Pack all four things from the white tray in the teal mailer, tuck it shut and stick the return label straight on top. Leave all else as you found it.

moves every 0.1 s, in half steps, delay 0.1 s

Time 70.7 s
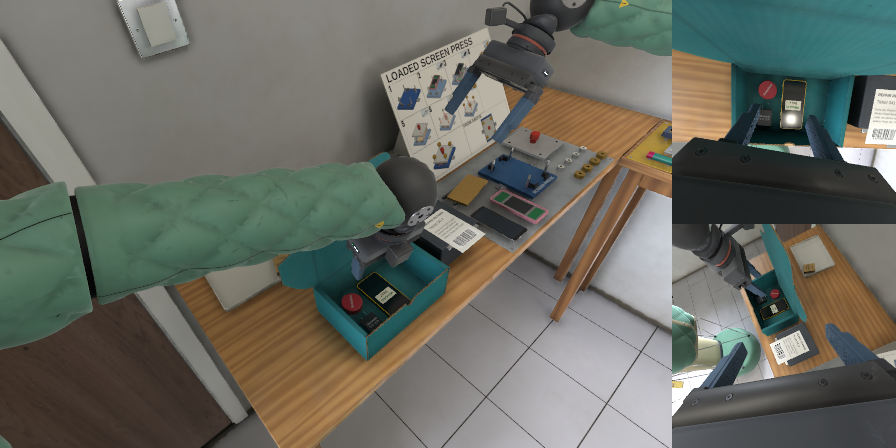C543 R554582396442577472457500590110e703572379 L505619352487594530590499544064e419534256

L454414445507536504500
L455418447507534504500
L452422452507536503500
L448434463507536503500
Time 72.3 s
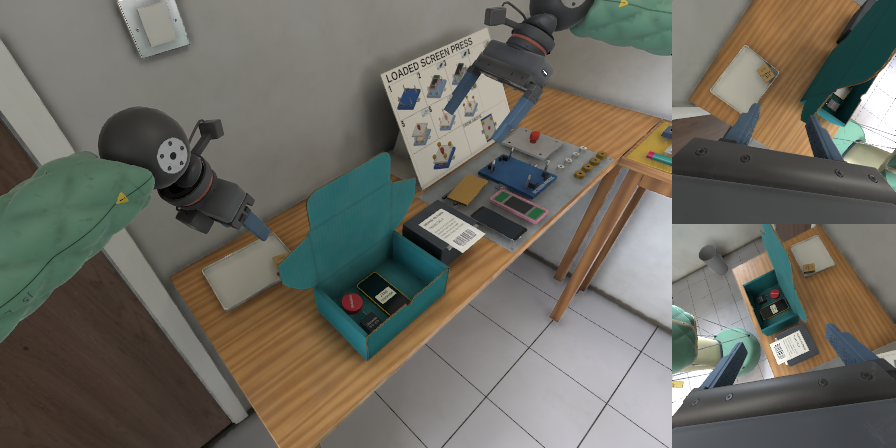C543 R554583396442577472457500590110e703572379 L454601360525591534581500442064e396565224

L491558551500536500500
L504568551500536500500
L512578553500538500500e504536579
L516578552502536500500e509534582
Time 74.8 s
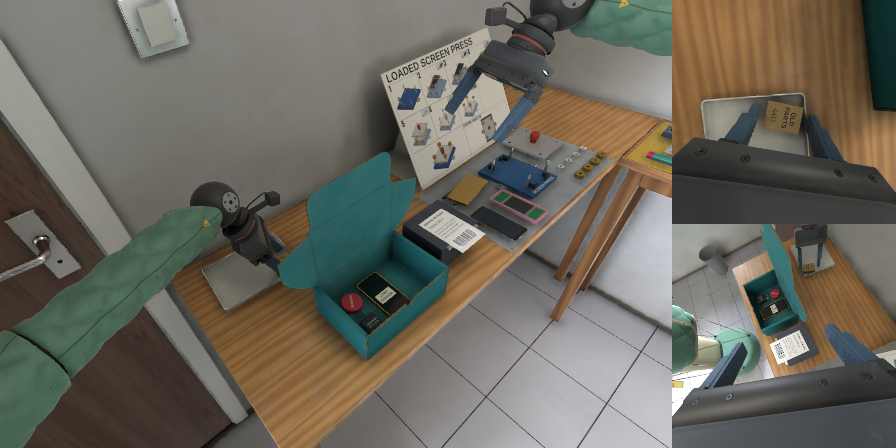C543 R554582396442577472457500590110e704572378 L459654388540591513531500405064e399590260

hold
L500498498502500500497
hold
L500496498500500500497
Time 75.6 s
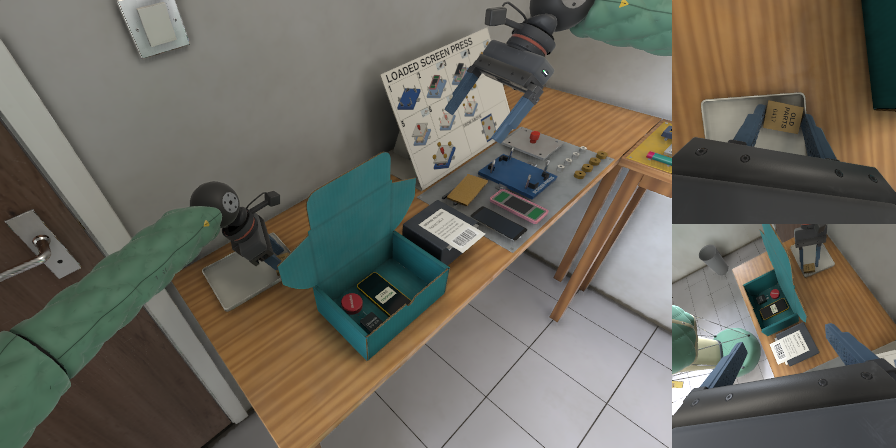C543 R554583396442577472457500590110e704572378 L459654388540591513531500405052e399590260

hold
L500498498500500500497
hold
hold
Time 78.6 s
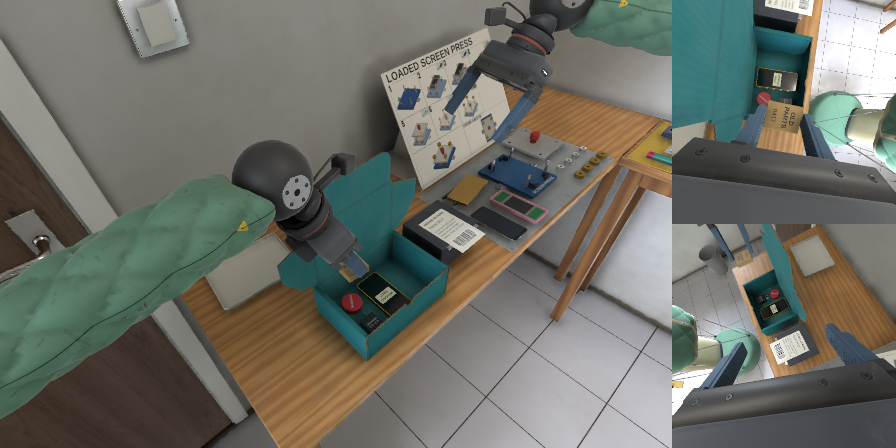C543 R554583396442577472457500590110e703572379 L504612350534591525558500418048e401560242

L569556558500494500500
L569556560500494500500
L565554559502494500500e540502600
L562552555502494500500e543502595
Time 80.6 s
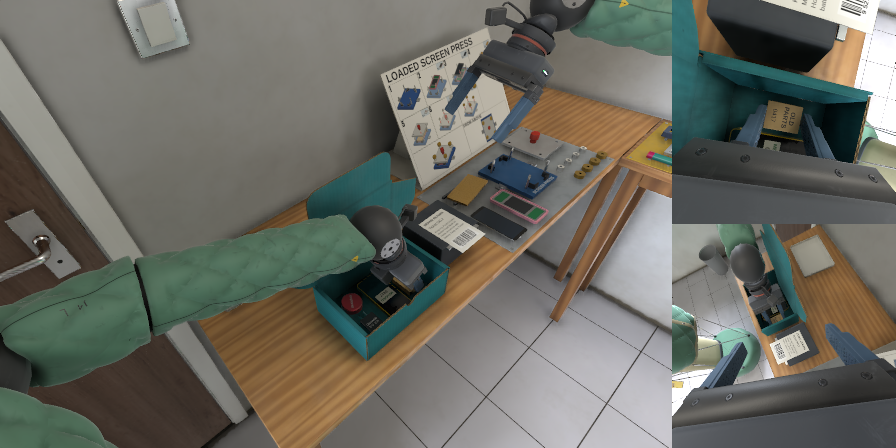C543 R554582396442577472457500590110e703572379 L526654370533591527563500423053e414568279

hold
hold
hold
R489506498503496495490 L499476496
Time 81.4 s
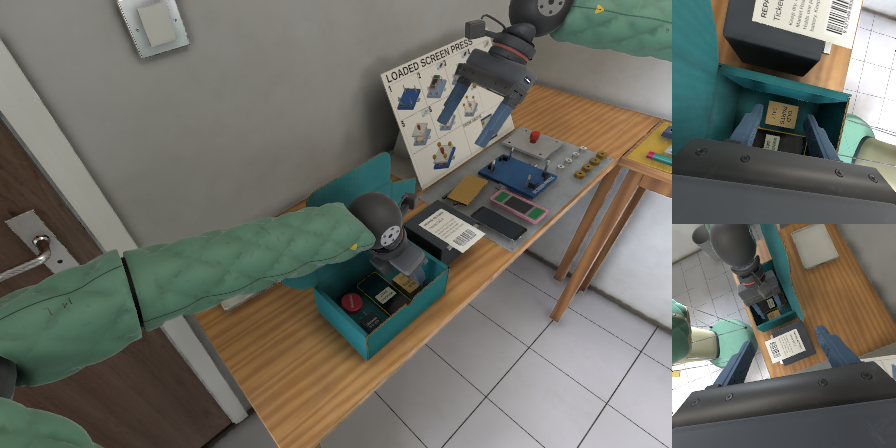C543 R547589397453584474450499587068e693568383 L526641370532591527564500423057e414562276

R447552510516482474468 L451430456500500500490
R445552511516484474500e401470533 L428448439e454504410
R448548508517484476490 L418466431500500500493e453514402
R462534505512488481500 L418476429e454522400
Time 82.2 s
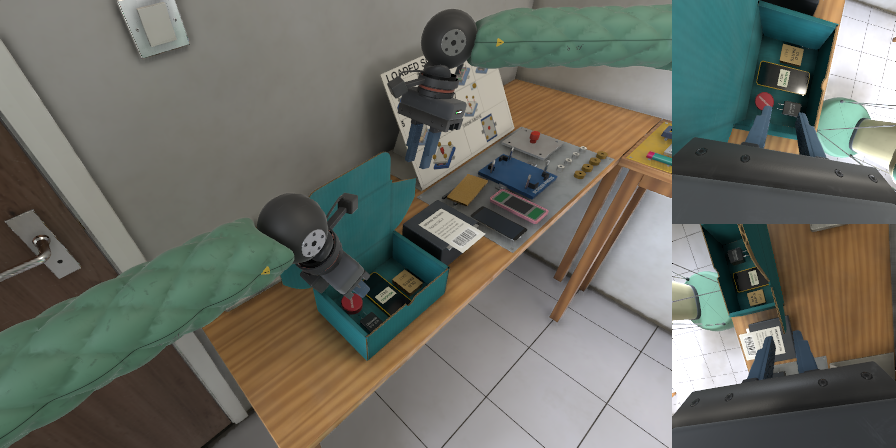C543 R533604401479596482437501578026e669560391 L493625343533591527564500423029e397566233

L412474438500500500497e478538396
L408468456e485532409
L406464475498500500500e490524432
R502498500 L409460505495500503500e496512474
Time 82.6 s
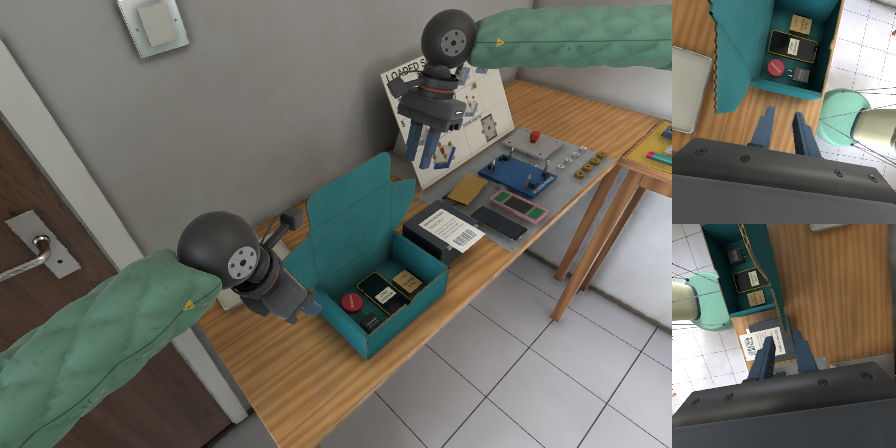C543 R532604401479596482437501578026e669560391 L476620335533590527564500423026e393573211

L420460529494500508500e503490514
L444470542492500510500
L468478540492500510500
L489488525493500506500
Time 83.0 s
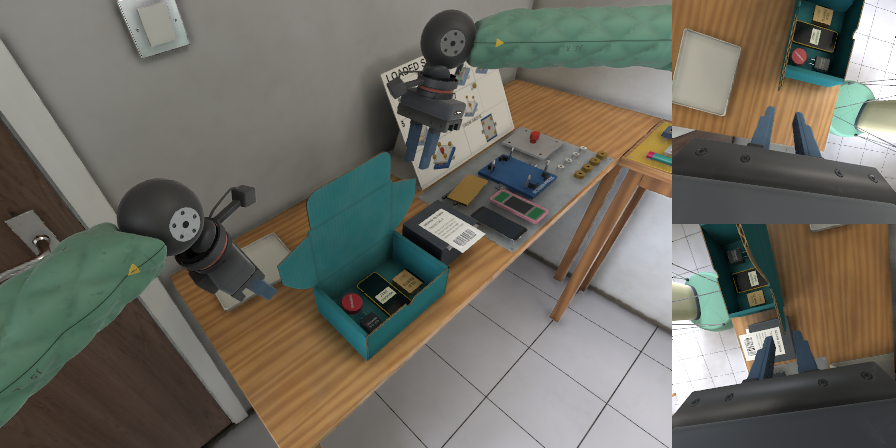C543 R532604401479596482437501578026e669560391 L463614342528593522563499423026e394570215

hold
L501496498500500502500
hold
hold
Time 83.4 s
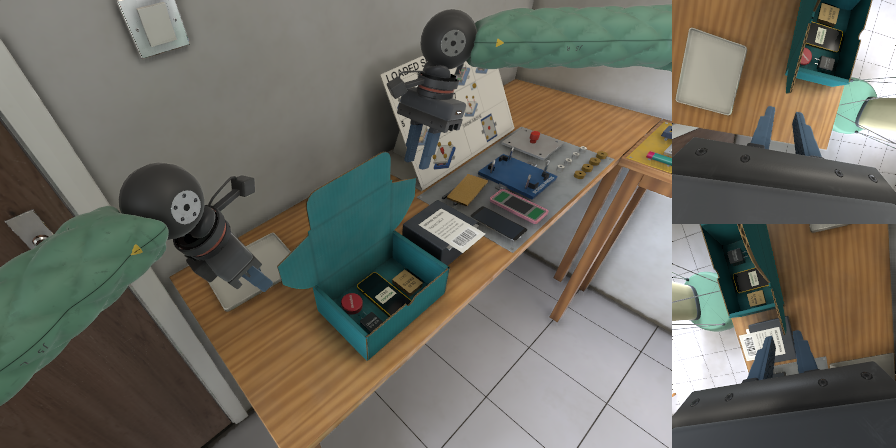C543 R532604400479596482437501578026e669560391 L462613343527594521564499423026e394569216

hold
hold
R500498500 L504498501
hold
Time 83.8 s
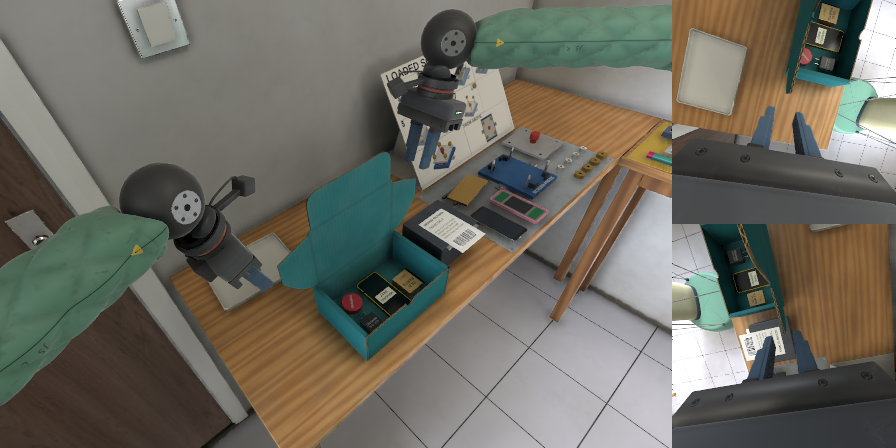C543 R532604401479596482437501578026e669560391 L462614343527594521564499423026e394569217

L504498499
hold
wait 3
R500498500 L500498502 B499500500
R499498502 L499498504 B498500500
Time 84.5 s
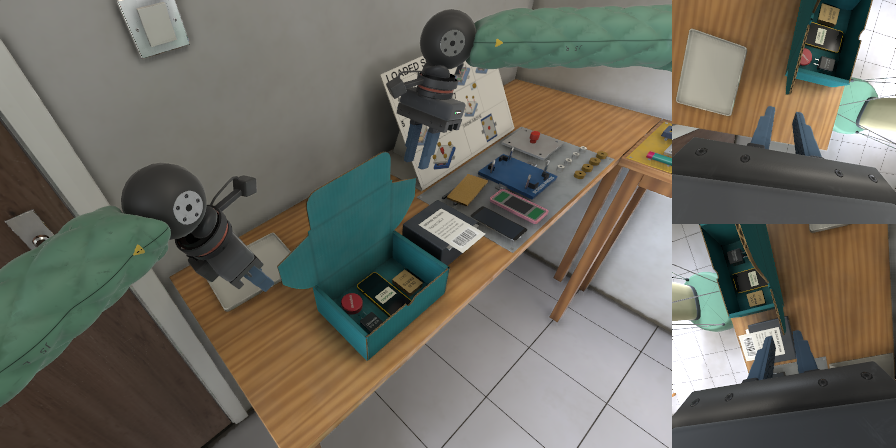C543 R532604401479596482437501578026e669560391 L462614343527594521564499423026e395569217

R497496505 L499496504 B496500500
R497496507 L497496507 B495500500
R498496509 L498496509 B494500500
R496498511 L494496512 B493500500
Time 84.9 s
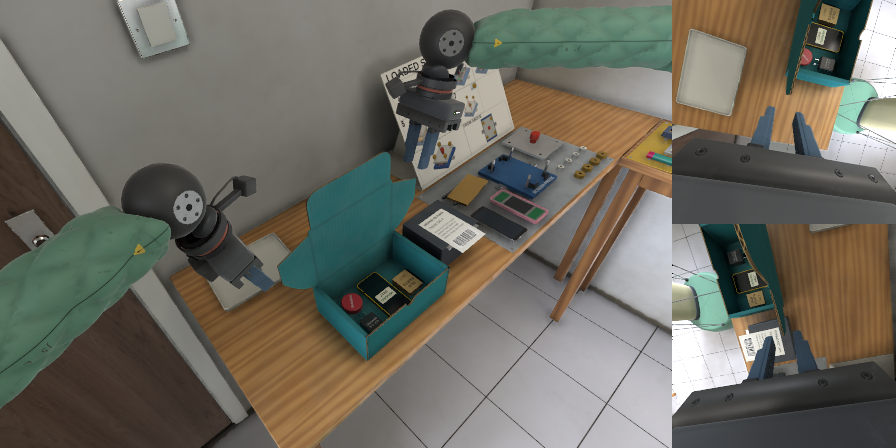C543 R532604401479596482437501578026e668560390 L463614343527594521563499423026e396569216

R493498514 L493496514 B492500500
R493496516 L493496516 B491500500
R491496516 L493498516 B490500500
R492498518 L492498518 B489500500
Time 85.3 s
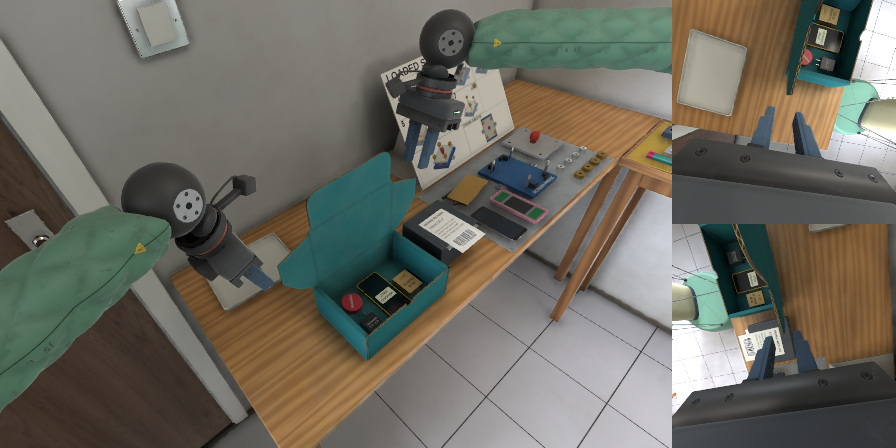C543 R532604401479596482437501578026e668561387 L462614343527594521564499423026e397569216

R490498521 L490496521e504494528 B488500500
R490498521 L489496523 B487500500
R489498523 L489496523 B486500500
R487496526e469500507 L489498523 B485500500
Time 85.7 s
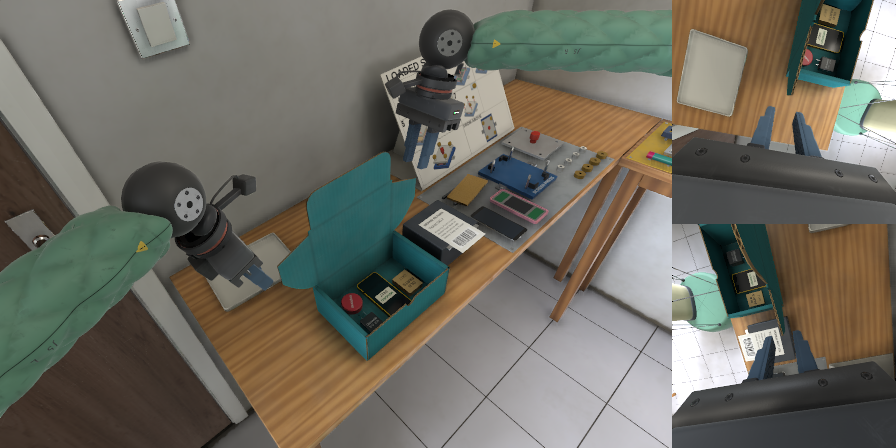C543 R532604401479596482437501578026e667561384 L462614344527594521563499423026e401568214

R485496526 L487498526 B484500500
R485496526 L486496528 B484500500
R488498527 L486496528 B484500500
R486500530 L484498530 B483500500
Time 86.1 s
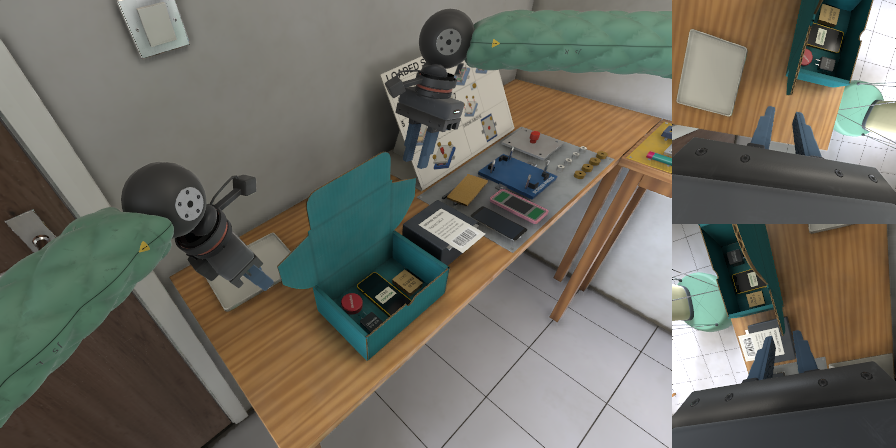C543 R532604401479596482437501578026e666561379 L462614344527594521563499423026e404568213

R486498530 L486496528 B483500500
R486496528 L486496528e506496536 B483500500
R484496530 L484498530 B482500500
R486496530 L486496530 B482500500
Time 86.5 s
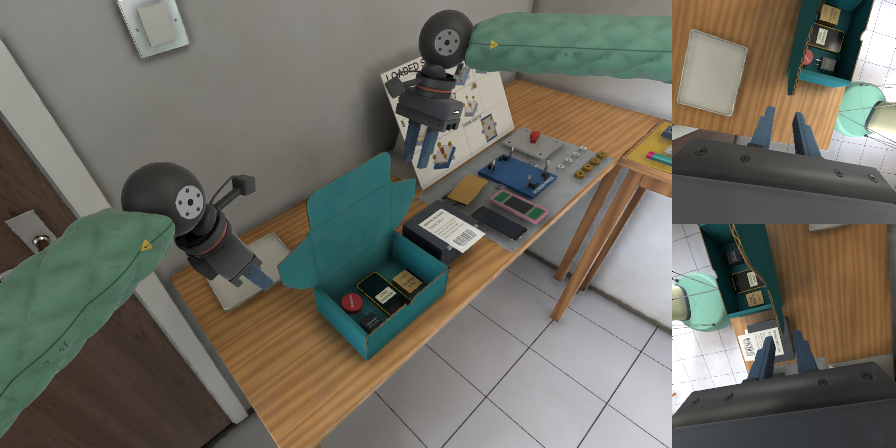C543 R532604401479596482437501578026e664561373 L462614344527594521563499423026e409567211

R484498530 L486496530 B482500499
R484496530 L486496530 B483500499
R484498530 L484496530 B483500500
R486498528e458504506 L486498530 B483500500
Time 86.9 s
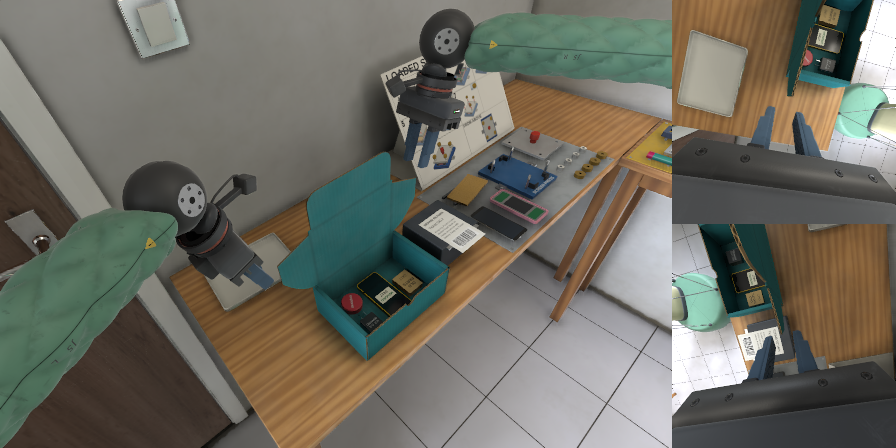C543 R532604402479596482437501578026e662562368 L462614344527594521563499423026e413568210

R485496526 L486496528 B483500500
R486494528 L486496528e509500539 B483500500
R486498528 L485496526e509500537 B483500500
R489498525 L487498526e509502539 B484500500
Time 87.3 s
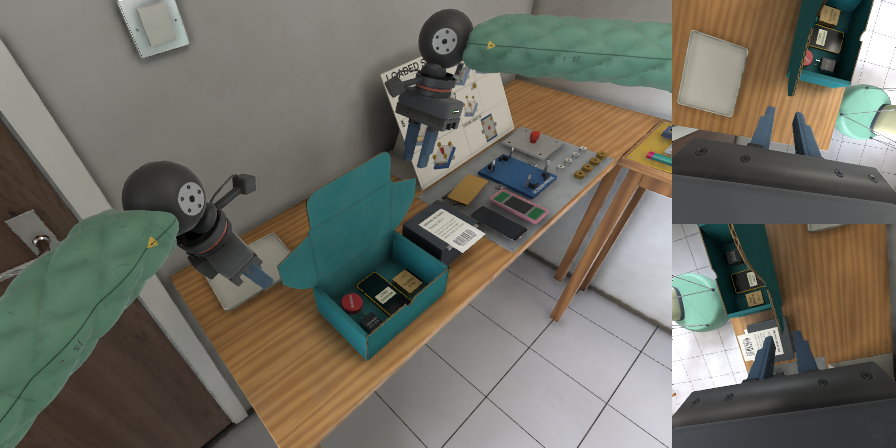C543 R532604402479596482437501578026e660561362 L462614344527594521563499423026e418567209

R490500527 L488500527 B485500500
R489496523 L487496526 B486500500
R488498521 L489496523 B486500500
R488498521 L490496521 B487500500
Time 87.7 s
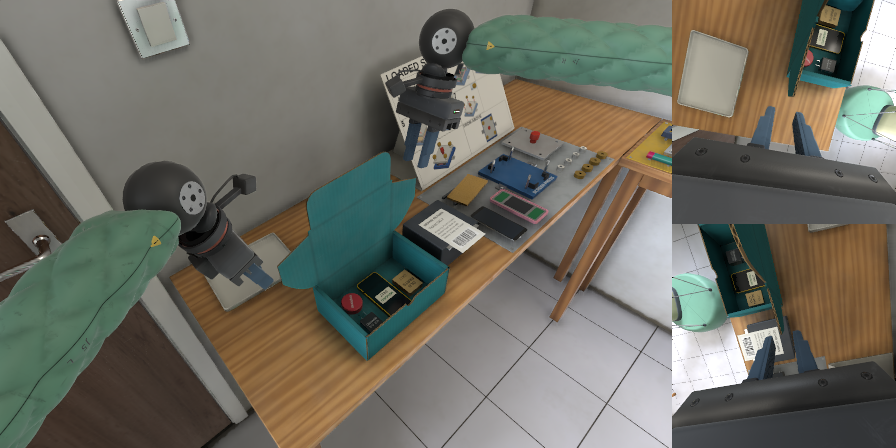C543 R532604402479596482437501578026e658562357 L462614344527594521563499423026e422567208

R492494518 L492494518 B488500500
R492496518 L491496516 B489500500
R491498516 L493498516 B490500500
R493498514 L493496516 B491500500
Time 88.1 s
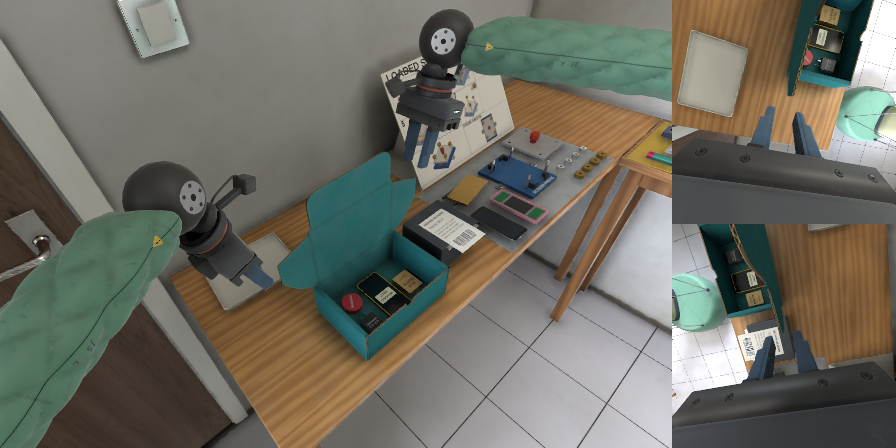C543 R532604402479596482437501578026e656563354 L462614344527594521563499423026e425568207

R497498513 L495498513 B492500500
R498498511 L496498511 B494500500
R497496507 L497496507 B495500500
R497498507 L497496507 B496500500
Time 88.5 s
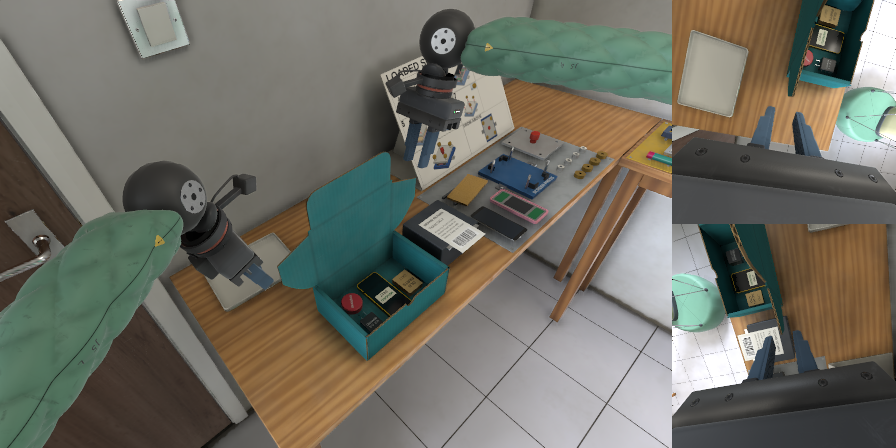C543 R532604402479596482437501578026e655564351 L462614344527594521563499423026e427568207

R499498504 B497500500
L500494502 B498500500
R502496500
hold
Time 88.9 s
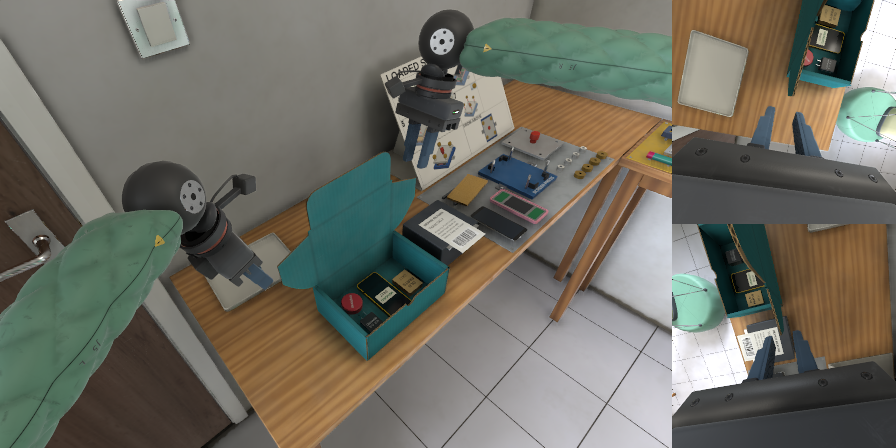C543 R532604402479596482437501578026e655564351 L462614344527594521563499423026e428568207

hold
R503500497 L504498499
R502510491 L513502501
R501520485500498500500 L521508503
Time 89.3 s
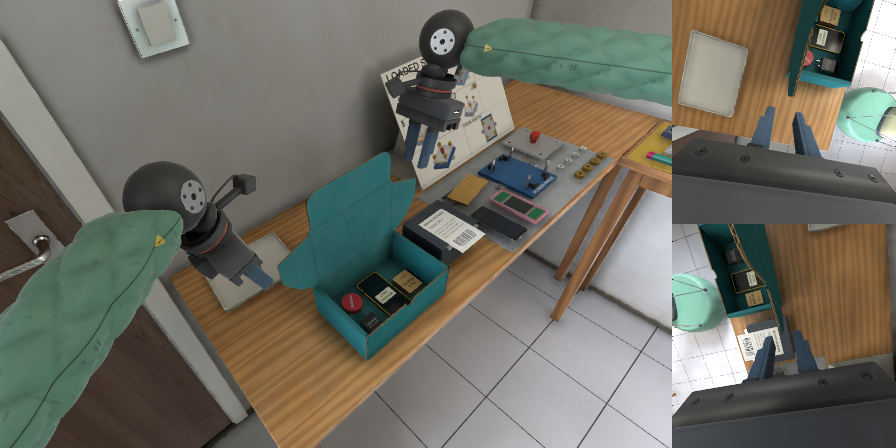C543 R532606401479596482437501578026e655564351 L463614344527594521563499423026e428568207

R498528484 L527512508
R494532485 L527516512500500502500
R493532487 L524514515
R494526491 L519512512
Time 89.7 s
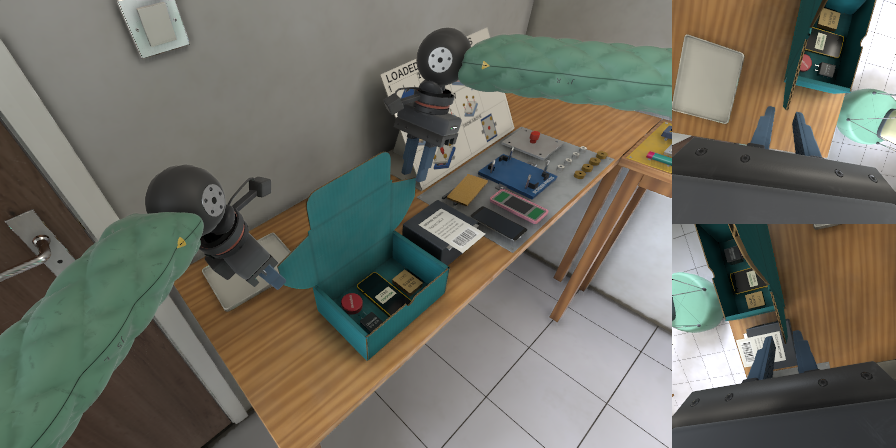C543 R530613398479596482436501577026e656567352 L468618347526594521563500423026e429569210

R497514495 L512506506
L506500501
hold
R501494498502500501496 L501496498500500500496
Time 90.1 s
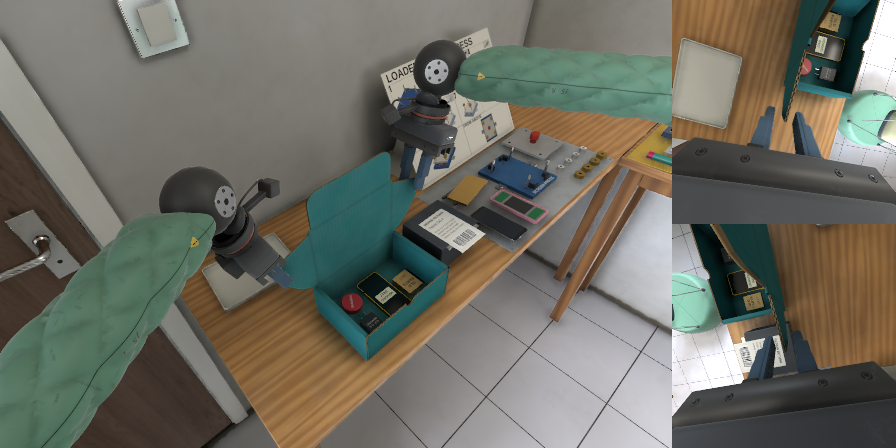C543 R530614398479596482436501577026e656568352 L469619348526594521564500423026e429569211

hold
R504498499500500500496
R504498499 L502496500500500500496
R502498500500500500496
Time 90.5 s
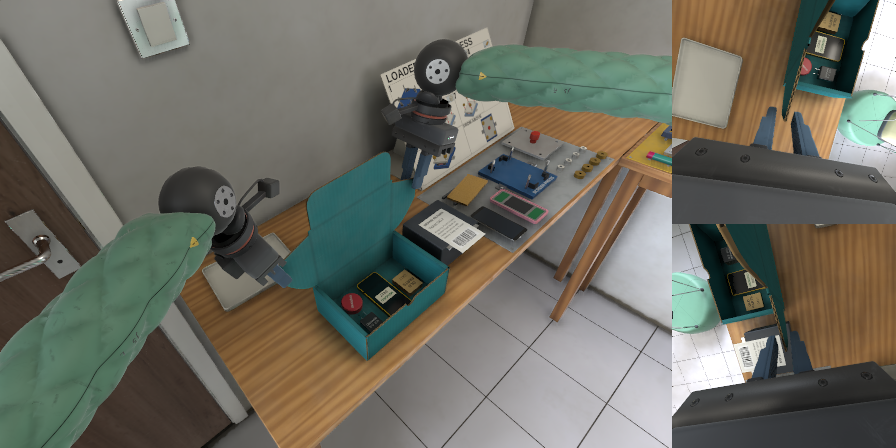C543 R530614398479596482436500577019e656568352 L469619348527594521564500423018e429569211

L504496499500500500496
R501496498500500500496
L503496497500500500496
R501496498500500500497
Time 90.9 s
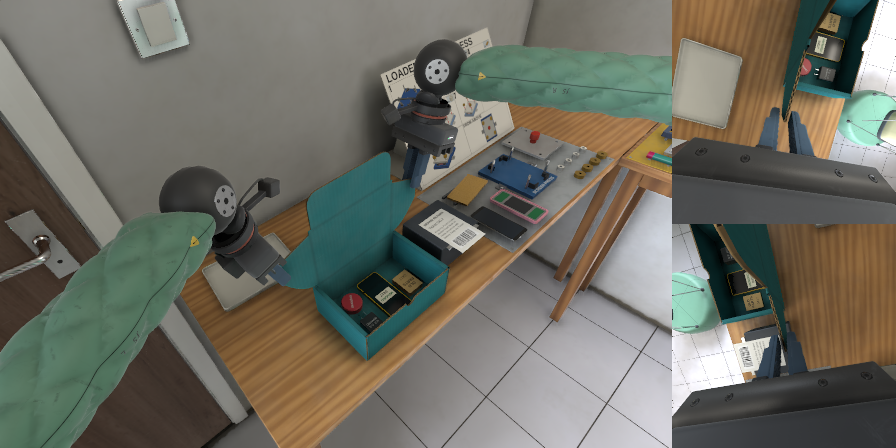C543 R530614398479596482436500577005e656568352 L469619348527594521564499423010e429569211

L502498500500500500497
R504498499500500500497
R504498499 L502496500500500500497
hold
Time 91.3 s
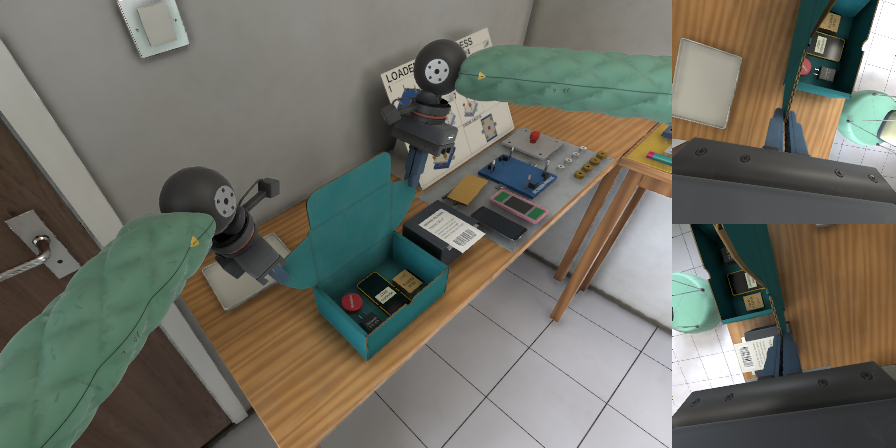C543 R530614398479596482436501577002e656568352 L469619348527594521563499423002e429569211

L501496498
hold
R501498498500500500506
L501496498500500500506
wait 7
L501494498
hold
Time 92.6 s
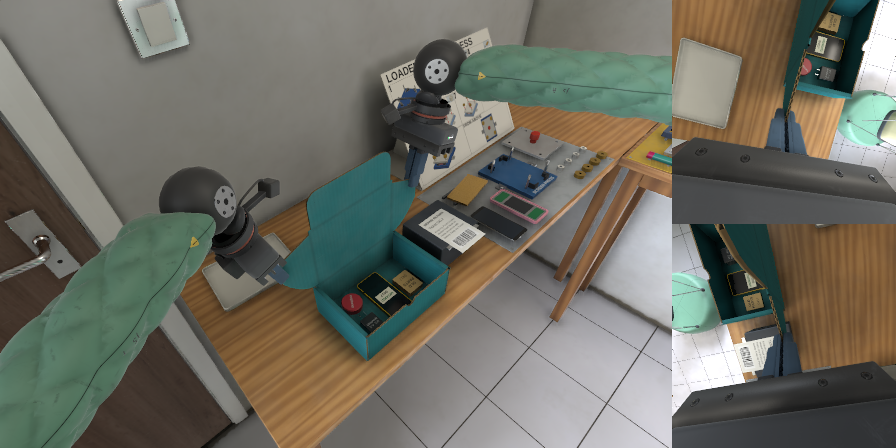C543 R530614398479596482436501577002e656568352 L469619348527594521564499423002e429569211

hold
hold
R505498497500508500500 L505496495502492500500
R509498494500516500500 L508496492502484500500
R512498489500526500500 L513496487502474500500
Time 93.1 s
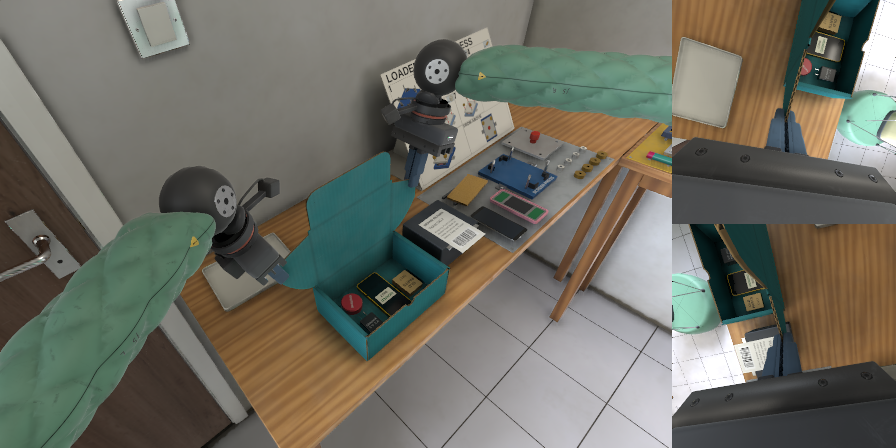C543 R530614398478596483439501579002e657567352 L469619347526594522566500425002e429568210

R513498485500534500500e512494497 L517496484500466500500e503486493
R512500483500538500500e514490497 L519496483500462500500e505482495
R510500483500538500500e510492498 L520496487500462500500e506484499
R509500484500538500500e508492498 L520496489500462500500e507484503
